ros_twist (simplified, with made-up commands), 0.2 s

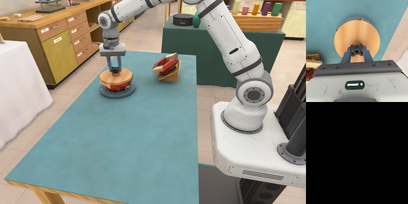R 652 -133 117, 0 0 -100, 97 25 0, 34. Base. Camera 313 629 513, 16 -79 -59, -98 -19 0

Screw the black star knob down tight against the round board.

twist: {linear: {x: 0.000, y: 0.000, z: 0.000}, angular: {x: -0.04, y: 0.00, z: -2.01}}
gripper: {position: 0.021}
cmd_vel: {linear: {x: 0.000, y: 0.000}, angular: {z: 0.00}}
